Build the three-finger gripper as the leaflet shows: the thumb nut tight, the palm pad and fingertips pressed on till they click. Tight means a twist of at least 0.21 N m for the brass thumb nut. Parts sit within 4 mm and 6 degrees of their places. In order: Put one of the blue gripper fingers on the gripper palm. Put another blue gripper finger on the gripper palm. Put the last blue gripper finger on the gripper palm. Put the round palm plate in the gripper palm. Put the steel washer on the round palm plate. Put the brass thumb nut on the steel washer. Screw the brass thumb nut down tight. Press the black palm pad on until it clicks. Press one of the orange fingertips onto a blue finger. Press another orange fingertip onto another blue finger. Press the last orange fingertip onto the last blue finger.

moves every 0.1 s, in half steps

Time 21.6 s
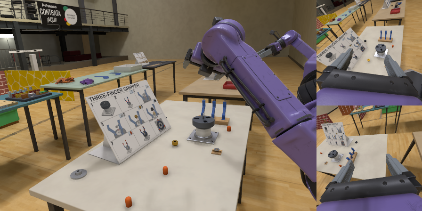C517 R654529592412547510514505599094e733554527 L534522421495540591591539488094e573555319

hold
R495496493500494496500
R487488487499484488493
R471498473498474480500
R452520458499468474495
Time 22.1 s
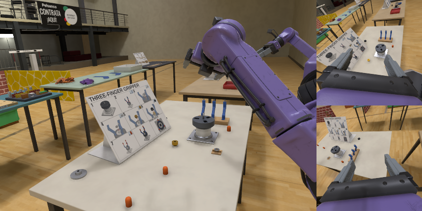C517 R652528589416554501505505600082e732550529 L534522421495540591591539488094e573555319

R438542447501466472500
R432550440503464470494
R432554440505462470500
R432554440505462470495
R432554442507462471500
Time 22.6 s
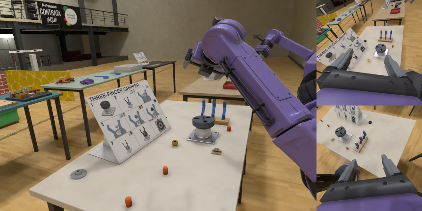C517 R638538577430570484481503598071e728542534 L534522421495540591591539488094e573555319

R432554442509464471495
R434554444511464471500
R434554444513462473494
R434552444513462473500
R434552446515462475495
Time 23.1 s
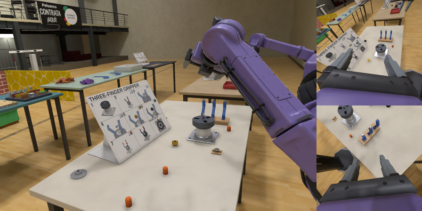C517 R624550565453584473454503589060e719532541 L534522421495540591591539488094e573555319

R434552446517464476500
R433552448519464478495
R433552448521464478500
R433550450520462480495
R433550450522462480500
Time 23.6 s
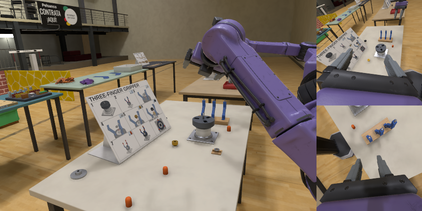C517 R609562554476594476432502573045e703521546 L534522421495540591591539488094e573555319

R433550452524462483494
R433550452524464483500
R431550452526464485500
R442550461524466487500e414484498
R459552473521470490500
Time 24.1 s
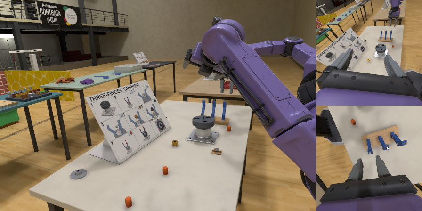C517 R594574543496600491413501549039e681514547 L534522421495540591591539488094e573555319

R479540488515478494500
R492522495
R498508500504496500500
hold
R500500500
hold
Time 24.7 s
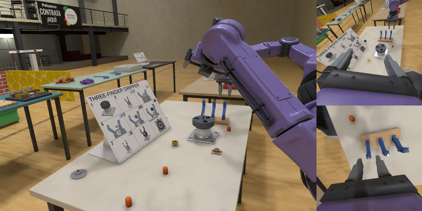C517 R592578542498600496410500543039e676514547 L534522421495540591591539488094e573555319

hold
R502516500
R502532498
R500548496
R500552496
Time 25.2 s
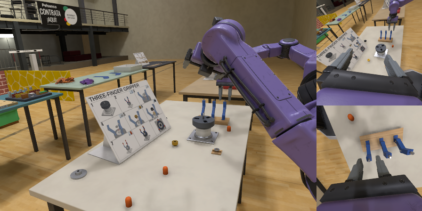C517 R592584541498600496410500543039e676515548 L534522421495540591591539488094e573555319

R500548498
R500536498
R500524500
R500514500
hold
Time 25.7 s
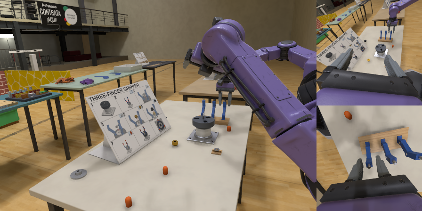C517 R592590541498600496410500543039e675518548 L534522421495540591591539488094e573555319

hold
hold
R500500500498500500461
hold
hold
hold
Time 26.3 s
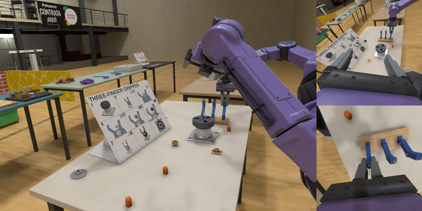C517 R592590541498600496410500543015e675518548 L534522421495540591591539488094e573555319

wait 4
R500484500
R500466498
R493444489500504500500
R483434474502508500500
R462432445502520500500
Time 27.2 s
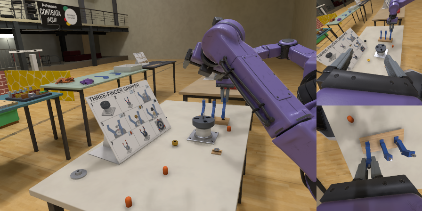C517 R591584540498600496410500544015e675515547 L534522421495540591591539488094e573555319

R445438419502528498500
R434442402502536498500
R431444396502536498500
R431442396500538498500
R431442396500538498500
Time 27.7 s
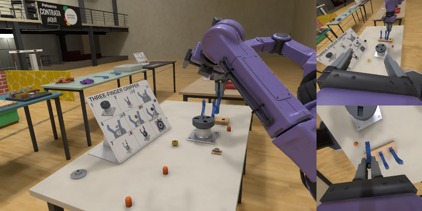C517 R577570520499600499424500565015e659507541 L534522421495540591591539488094e573555319

R431442396500538500500
R435450400502534500500
R448474422502528500500
R464498446500518500500
R481510474500510500500
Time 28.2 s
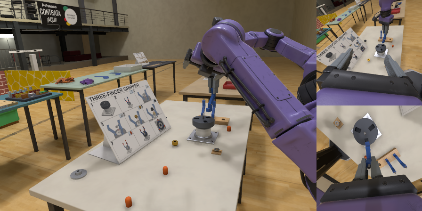C517 R565561502500600500441500581015e644503530 L534522421495540591591539488094e573555319

hold
hold
hold
hold
hold
hold
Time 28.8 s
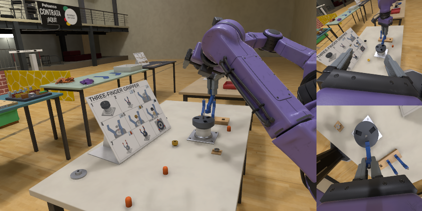C517 R564562500500600500443500582015e642503529 L534522421495540591591539488094e573555319

hold
hold
R502512498
R504524498
R504532498
R504528500
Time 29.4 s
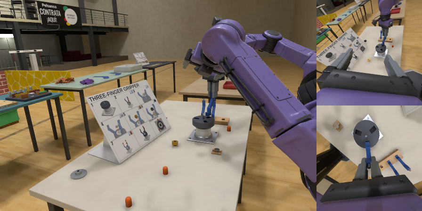C517 R564566499500600500443500582015e642505530 L534522421495540591591539488094e573555319

R502524500
R502516500
R500510500
hold
hold
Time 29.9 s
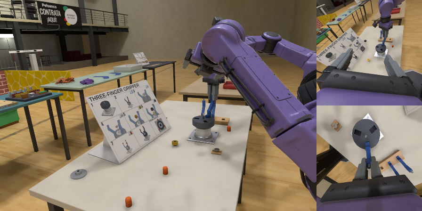C517 R564569499499600500443500582015e642506531 L534522421495540591591539488094e573555319

hold
R500508500
R500516500
R500520500
R502518500
hold
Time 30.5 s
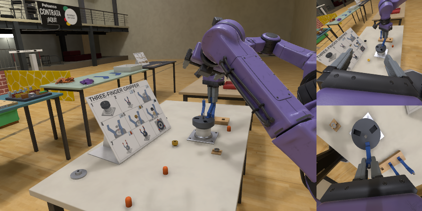C517 R564572499500600500443500582015e641508531 L534522421495540591591539488094e573555319

hold
hold
hold
hold
R500500500500500500515
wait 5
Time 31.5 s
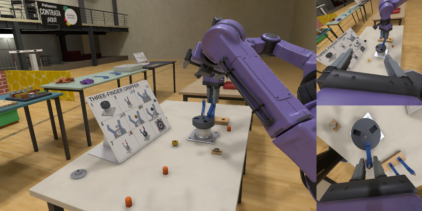C517 R564572499499600500443500582030e642508532 L534522421495540591591539488094e573555319

hold
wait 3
R502478500
R502456502
R503428510500492502500
R507420523500482502503
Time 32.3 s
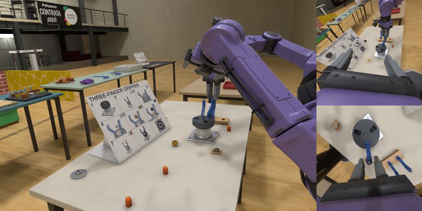C517 R564566500499600500443500582030e643505531 L534522421495540591591539488094e573555319

R518442556498472502500
R528476588498468500500
R536506611498468500500
R537516619498468502500
R537520619498468502500
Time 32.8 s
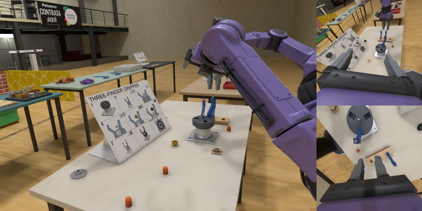C517 R570560518498600498426500567033e653504537 L534522421495540591591539488094e573555319

R537520619498468502504
R536524615500468500500
R534532610500470500500
R530550594500474500500
R522566573500480500500
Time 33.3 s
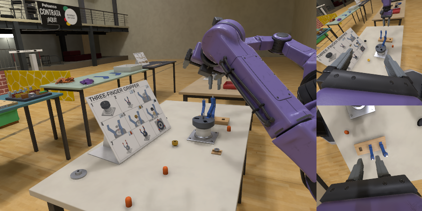C517 R577567542498600496412500548037e663509543 L534522421495540591591539488094e573555319

R513570546
R506560521
R503538506500498500500
hold
hold
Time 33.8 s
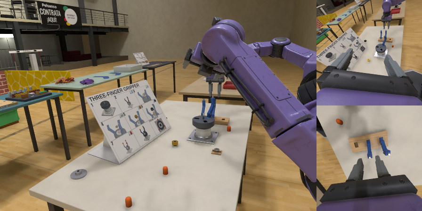C517 R579578548498600496410500543037e664514545 L534522421495540591591539488094e573555319

R500500500
hold
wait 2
R498516500
R494532499
R494548499
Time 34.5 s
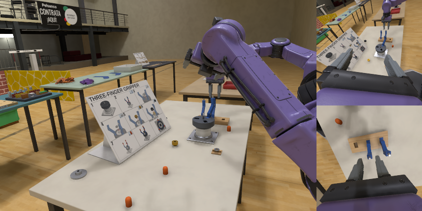C517 R579580548498600496410500543037e663515545 L534522421495540591591539488094e573555319

R494552497502500500500
R496546498
R498536498
R500522500500500500500
R500514500
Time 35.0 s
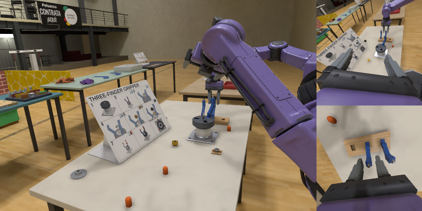C517 R578589548498600496410500543037e661518546 L534522421495540591591539488094e573555319

R500506500
hold
hold
R500500500500500500463
hold
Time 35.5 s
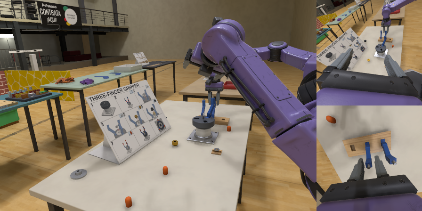C517 R578590548498600496410500543018e661519546 L534522421495540591591539488094e573555319

R500500500
hold
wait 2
R500484500
R502464500500502500500
R502436502500514500500
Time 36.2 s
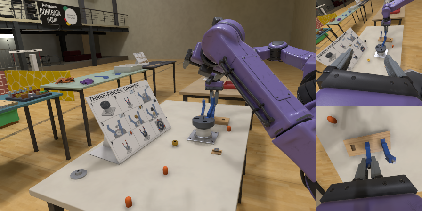C517 R578588548498600496410500543015e661518546 L534522421495540591591539488094e573555319

R502416502500530500500
R500392500500548500500
R500378498500560500500
R497370492500568498500
R496374483500572498500
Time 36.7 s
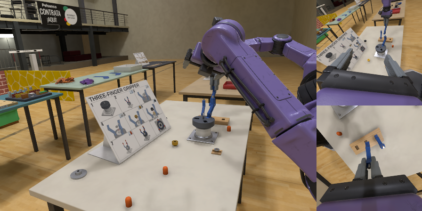C517 R578568548497600497426500568015e663508543 L534522421495540591591539488094e573555319

R488386466500572498500
R481402450500572498500
R474420427500572498500e471468471
R468436410500574500500
R462454393500574500500
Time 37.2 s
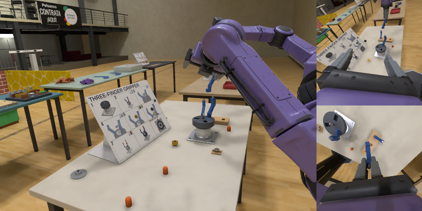C517 R574544536497600499478500598015e659499536 L534522421495540591591539488094e573555319

R459466381500572500500
R456474374500572498500
R454476370498572500500
R454478370498572500500
R454480370498570500500
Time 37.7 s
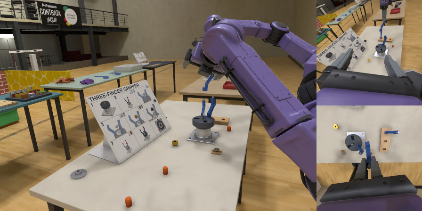C517 R565538512498600501527500596015e646495526 L534522421495540591591539488094e573555319

R456484374498572500500
R459492379498572500500
R464508393498572500500
R468528408498572500500
R474552427498574500500
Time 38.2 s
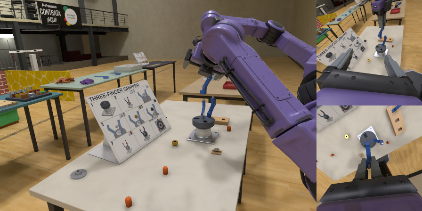C517 R555538484499600501577500564015e633495513 L534522421495540591591539488094e573555319

R480572443498574500500
R486592464500570500500
R492602479500566500500
R497594492498554502500
R500574498498542502500
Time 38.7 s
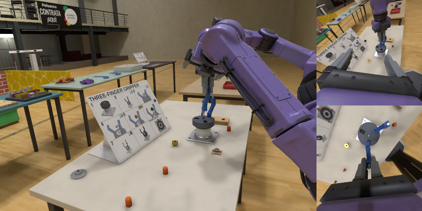C517 R552556475500600501598500519015e627504513 L534522421495540591591539488094e573555319

R502544500498526502500
R502520500500512500500
hold
hold
R500500500
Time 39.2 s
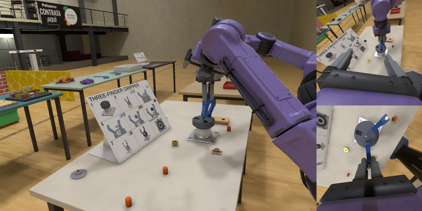C517 R552562475500600500600500508015e627506515 L534522421495540591591539488094e573555319

hold
hold
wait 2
R500512500
R500526498500500498500
R502532498
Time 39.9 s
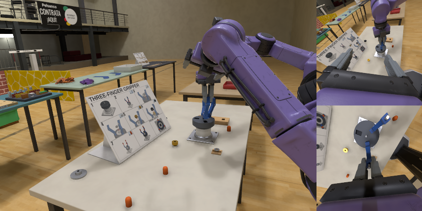C517 R552564475500600500600500508015e626507515 L534522421495540591591539488094e573555319

R502528498
R500522500
R500516500
R500510500
hold
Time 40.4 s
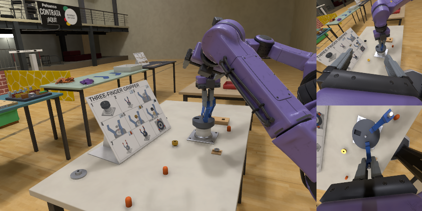C517 R552569475501600500600499508015e625510515 L534522421495540591591539488094e573555319

hold
hold
R500508500
R500516500
R500520500
R502516500
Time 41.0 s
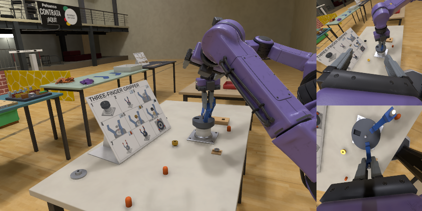C517 R552571475501600500600499508015e625511516 L534522421495540591591539488094e573555319

R502510500
hold
hold
R500502500500500500515
hold
hold
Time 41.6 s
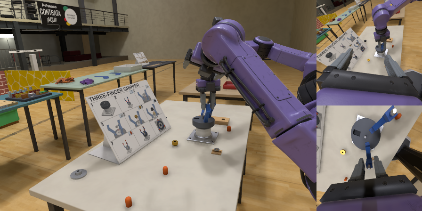C517 R552573475500600500600499508030e625511516 L534522421495540591591539488094e573555319

hold
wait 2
R500476500
R500450500
R502416504
R505402513500502500500
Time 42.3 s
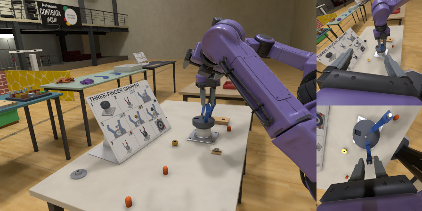C517 R552566475500600500600500508030e626508515 L534522421495540591591539488094e573555319

R509422549500508500500
R515460586498516500503
R519500617498522500500
R520522627498524500500
R520530627498524500500
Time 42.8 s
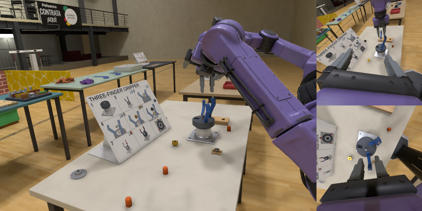C517 R555557493500600499600500496033e634505523 L534522421495540591591539488094e573556319

R520532625498524500500
R520534625498524500500
R522534627498524500503
R522534627498524500500
R522534627500524500500
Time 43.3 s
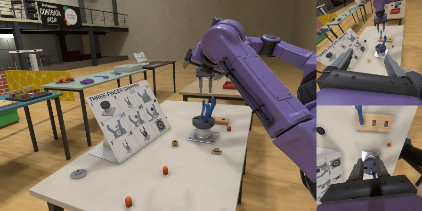C517 R560565520500600497598500478036e643510534 L534522421495540591591539488094e573555319

R520534625500524502500
R520534625500524502500
R518534623498524502500
R519534617500522500503
R514538588500516500500
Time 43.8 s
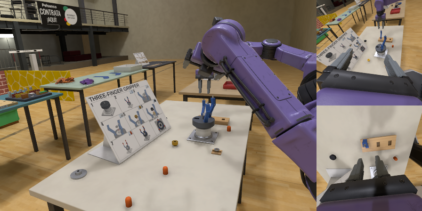C517 R564572547498600496592500461036e648515539 L534522421495540591591539488094e573555319

R510540555500510500500
R503530525
R501516508502502500503
R500504500502502500503
hold
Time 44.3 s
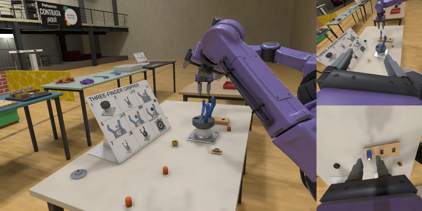C517 R565578554498600496590500457039e648518540 L534522421495540591591539488094e573555319

R500498500500500500500
hold
hold
hold
R500516500
R500534500
